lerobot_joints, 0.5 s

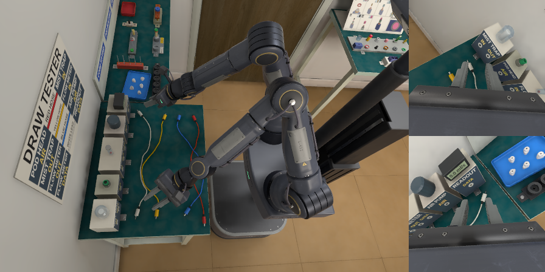R joints -39 44 -50 112 165 9 54, 578 -231 118, 70 -12 -71, -45 -84 -29, 33. L joints -65 65 -70 116 150 6 111, 554 180 132, 71 31 -63, 64 -66 39, 32. Torso joints 494. Base. Camera 496 371 986, -14 -45 -88, -99 5 13
{"right_j1.pos": -39.3, "right_j2.pos": 43.7, "right_j3.pos": -50.1, "right_j4.pos": 112.3, "right_j5.pos": 164.9, "right_j6.pos": 9.1, "right_j7.pos": 54.0, "right_grip.pos": 30, "left_j1.pos": -65.4, "left_j2.pos": 65.2, "left_j3.pos": -69.6, "left_j4.pos": 115.6, "left_j5.pos": 149.8, "left_j6.pos": 5.5, "left_j7.pos": 111.0, "left_grip.pos": 29, "t1.pos": 494.1, "forward.pos": 0.0, "left.pos": 0.0, "turn_left.pos": 0.0}

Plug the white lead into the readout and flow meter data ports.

{"right_j1.pos": -41.1, "right_j2.pos": 55.9, "right_j3.pos": -51.6, "right_j4.pos": 98.4, "right_j5.pos": 163.2, "right_j6.pos": -11.4, "right_j7.pos": 69.8, "right_grip.pos": 30, "left_j1.pos": -45.8, "left_j2.pos": 58.4, "left_j3.pos": -43.7, "left_j4.pos": 92.7, "left_j5.pos": 143.3, "left_j6.pos": -32.9, "left_j7.pos": 115.6, "left_grip.pos": 29, "t1.pos": 494.0, "forward.pos": 0.0, "left.pos": -0.1, "turn_left.pos": 0.0}
